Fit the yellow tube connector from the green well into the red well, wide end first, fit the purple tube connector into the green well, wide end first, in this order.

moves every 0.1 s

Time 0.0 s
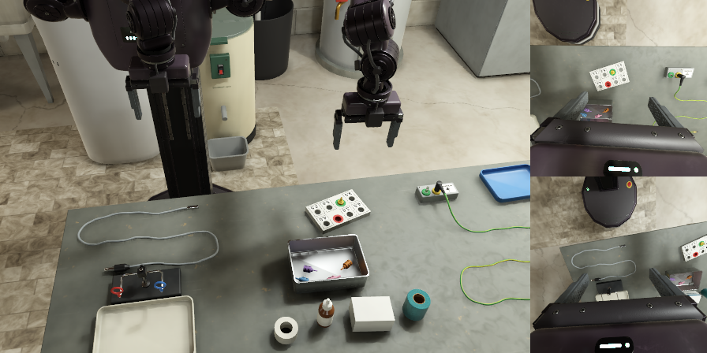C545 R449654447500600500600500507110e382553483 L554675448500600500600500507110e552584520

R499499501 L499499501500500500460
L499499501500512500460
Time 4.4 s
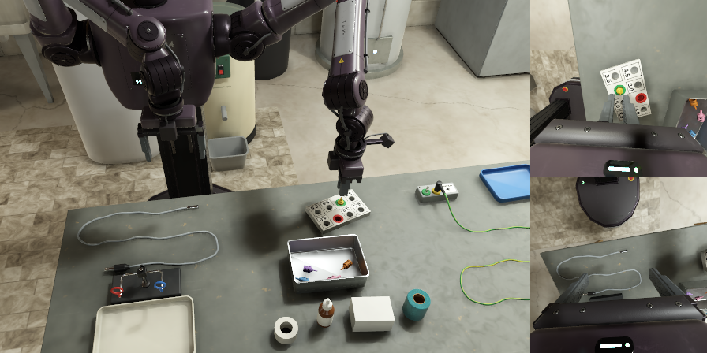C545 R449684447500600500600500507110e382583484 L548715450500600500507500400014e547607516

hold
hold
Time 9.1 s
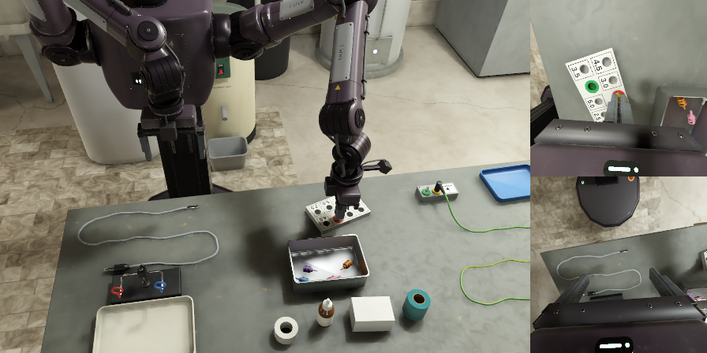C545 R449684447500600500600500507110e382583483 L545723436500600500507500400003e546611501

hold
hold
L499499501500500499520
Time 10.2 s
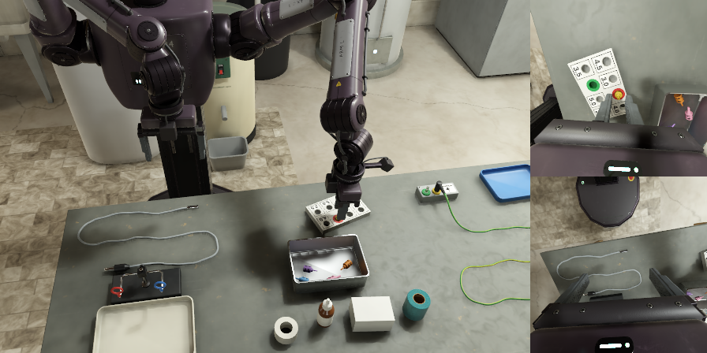C545 R449684447500600500600500507110e382583483 L545719436497600500505500400023e546610502

L494467491499506509500
L488472480500508511500
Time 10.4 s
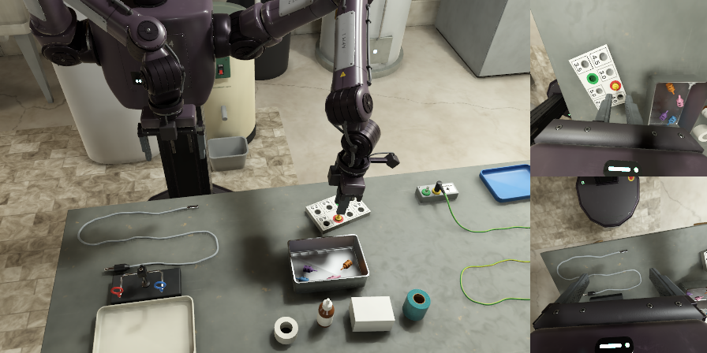C545 R449684447500600500600500507110e382583483 L544713434492600499501500400023e545608504

L481485466501508511500
L477496458501508511500
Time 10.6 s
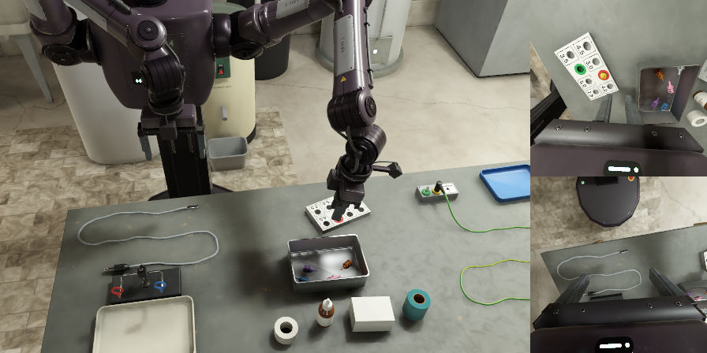C545 R449684447500600500600500507110e382583483 L539710424481598502493500400023e543608497

L475500456501508511500
L476500458501508511500
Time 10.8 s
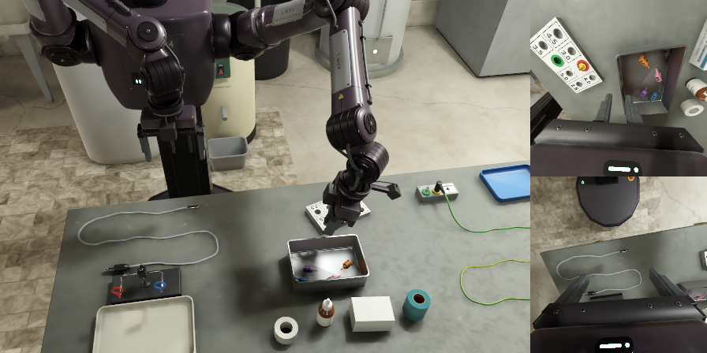C545 R449684446500600500600500507110e382583483 L535710417475597504488501401023e539611488

L477499459501507511500
L480502466501506510500
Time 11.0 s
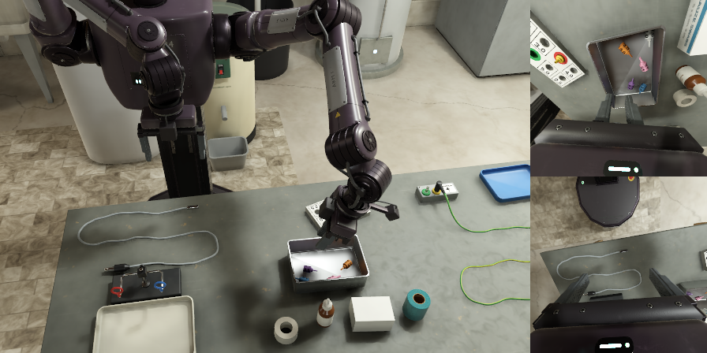C545 R449684447500600500600500507110e382583483 L529710405465593507481501402023e534615478

L486509478501505507500
L493512488500503505500
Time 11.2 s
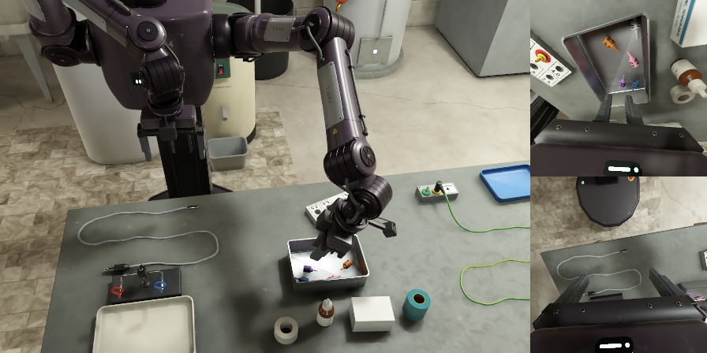C545 R449684447500600500600500507110e382583483 L526713401461592510478501403023e530620472

L497510496499502503500
L499507501
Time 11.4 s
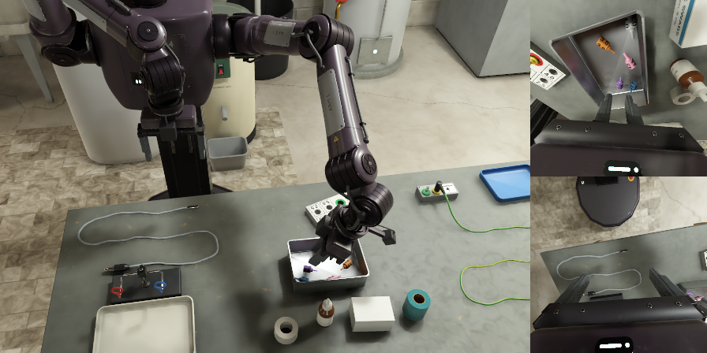C545 R449684447500600500600500507110e382583483 L526715400459591510476500403023e530623470

L499502502500500500500
hold
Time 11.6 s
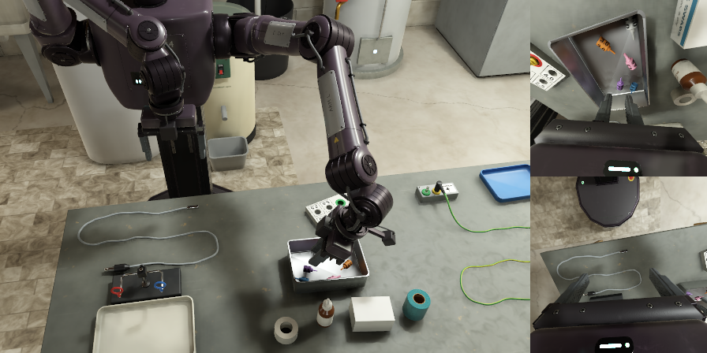C545 R449684447500600500600500507110e382583483 L526716400459591510476500403023e530623470

L499499501
hold
hold
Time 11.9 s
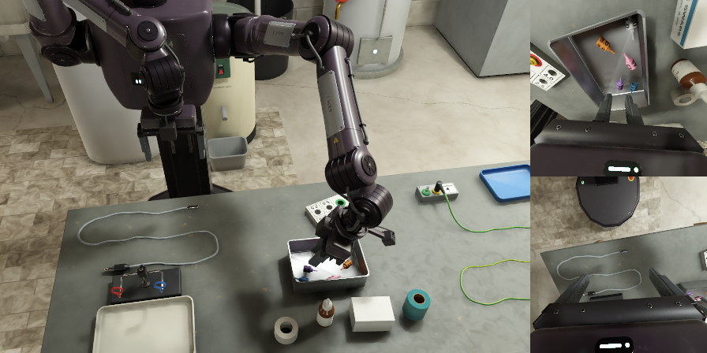C545 R449684447500600500600500507110e382583483 L526716400459591510476500403023e530623470

hold
L499507501
L499515500499501500500
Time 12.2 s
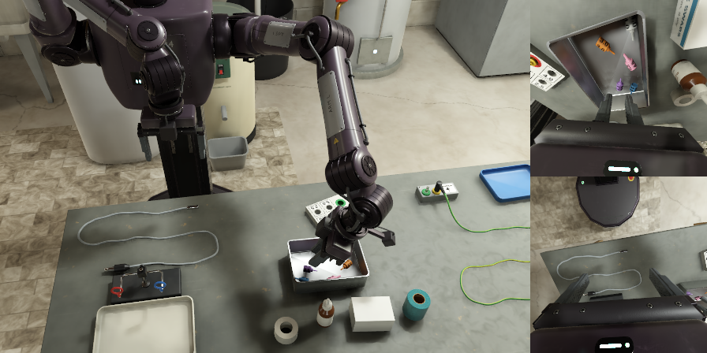C545 R449684447500600500600500507110e382583483 L526716400459591510476500403023e530624470

L499518500
L499518500
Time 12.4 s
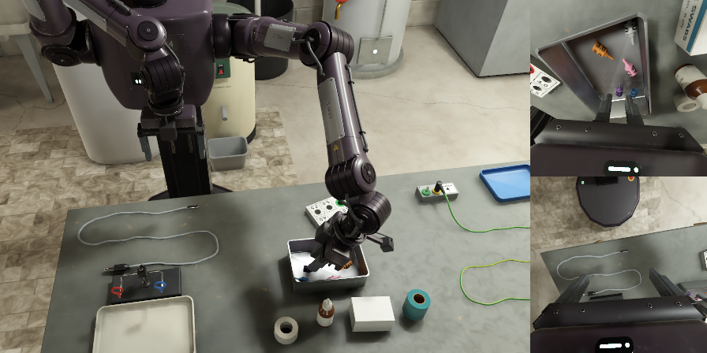C545 R449684447500600500600500507110e382583483 L526722400459591510475500403023e530626469

L499511501
L499504502
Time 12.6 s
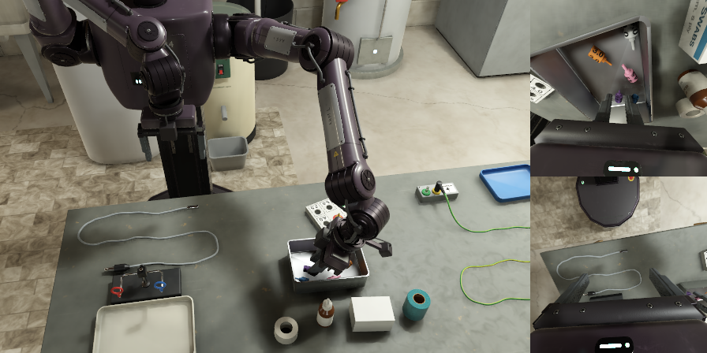C545 R449684447500600500600500507110e382583483 L526725400459591510476500403023e531628468

hold
hold
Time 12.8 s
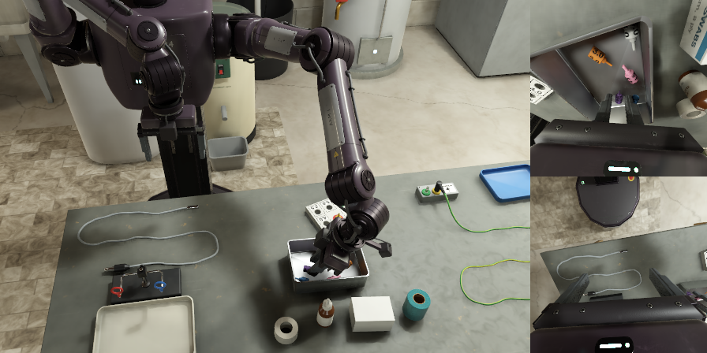C545 R449684447500600500600500507110e382583483 L526725400459591510476500403023e531628468

hold
R499500501
R499503501e502504498 L499502501e497504498
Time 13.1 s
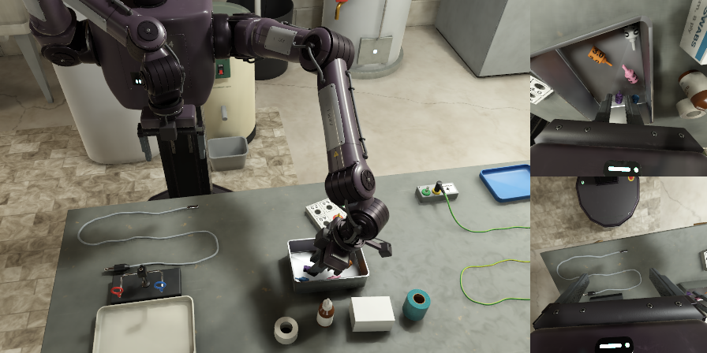C545 R449684447500600500600500507110e382583483 L526725400459591510476500403023e531628468

R499507501e502508498 L499506501e497508498
R499507501e502509499 L499507502e498510498
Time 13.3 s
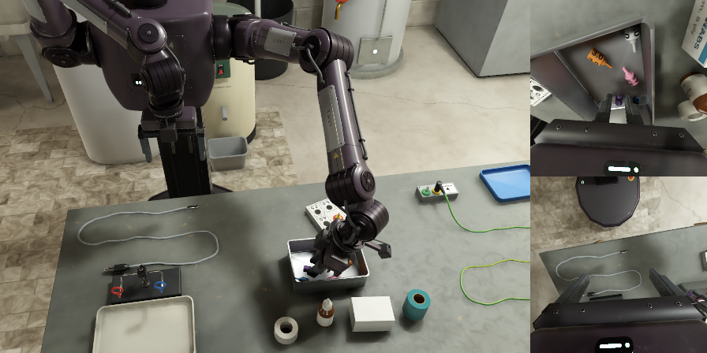C545 R449686447500600500600500507110e382585483 L526727400459591510476500403023e531629468

R499503501
hold
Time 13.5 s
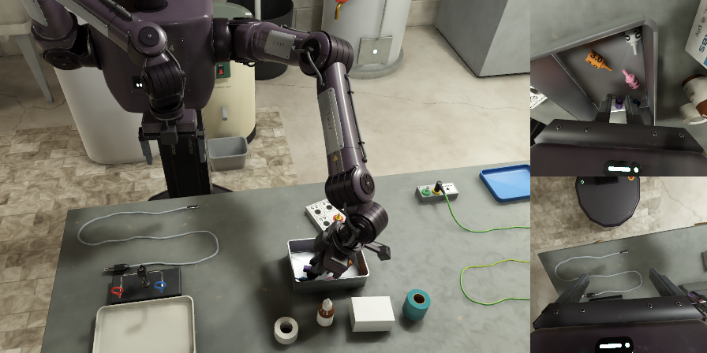C545 R449687447500600500600500507110e382586483 L526728400459591510476500403023e531630468

L499498501
hold
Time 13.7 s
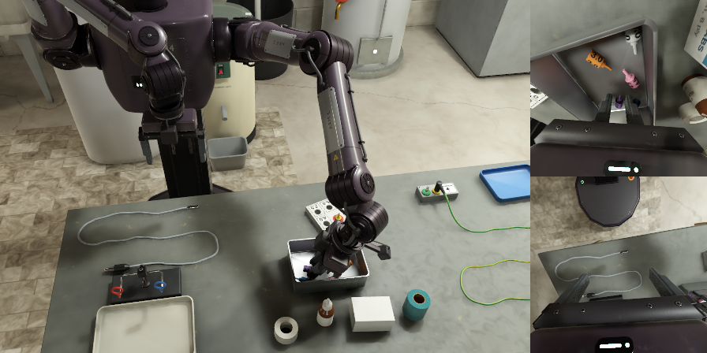C545 R449687447500600500600500507110e382585484 L526728400459591510476500403023e531630468

hold
L499499501500501500497
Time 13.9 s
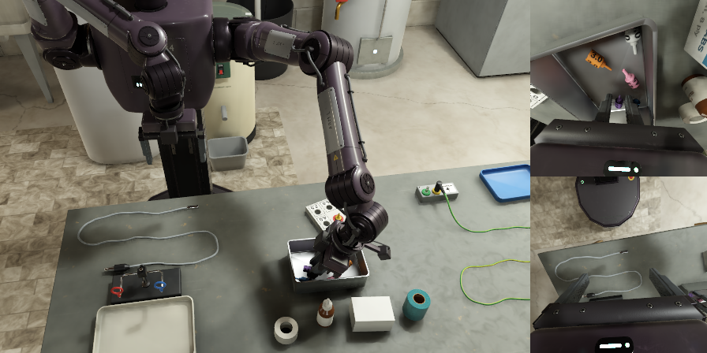C545 R449687447500600500600500507110e382586483 L526728400459591510476500403023e531630468

hold
hold
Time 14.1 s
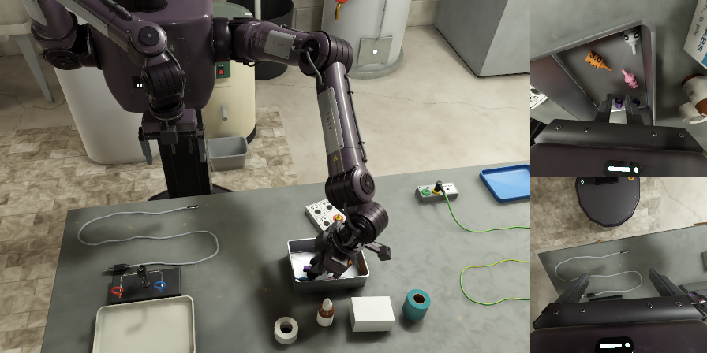C545 R449687447500600500600500507110e382586483 L526728400459591510475500403023e530630468

hold
L499499501500500500497
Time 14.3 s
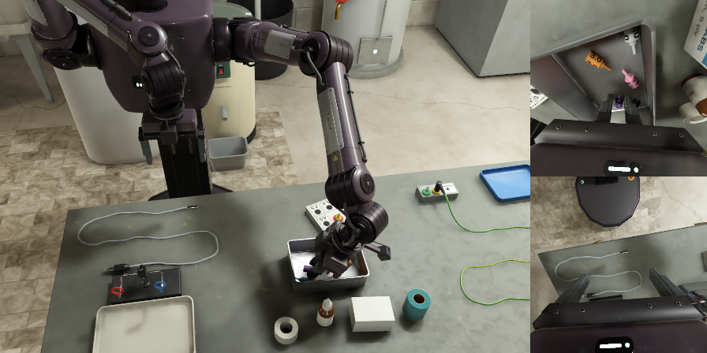C545 R449687447500600500600500507110e382586483 L526728400459591510475500403020e530630468

hold
L499499501500500500497
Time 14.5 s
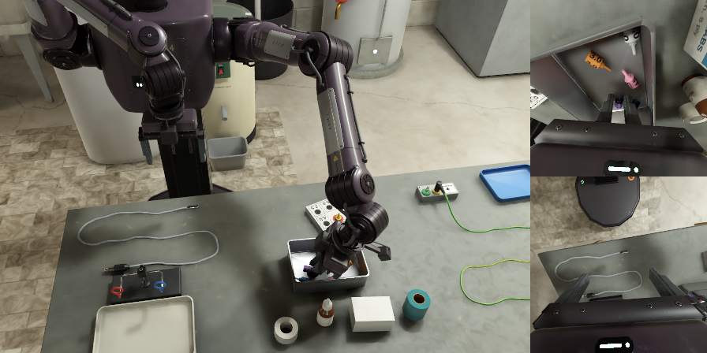C545 R449687447500600500600500507110e382586483 L526728400459591510475500403015e530631468

hold
L499499502500500500497
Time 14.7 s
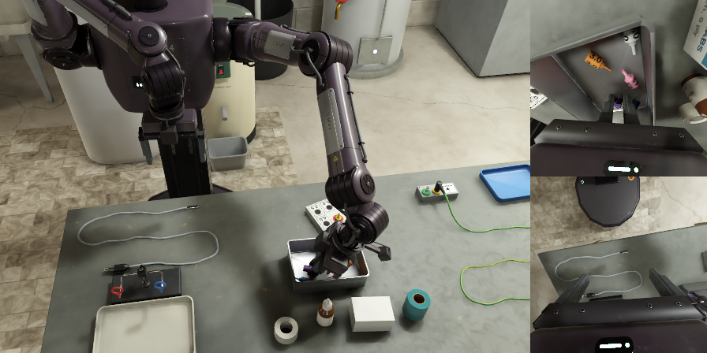C545 R449687447500600500600500507110e382586483 L526728400459591510475500403015e530631468

hold
L499499501500500500497
hold
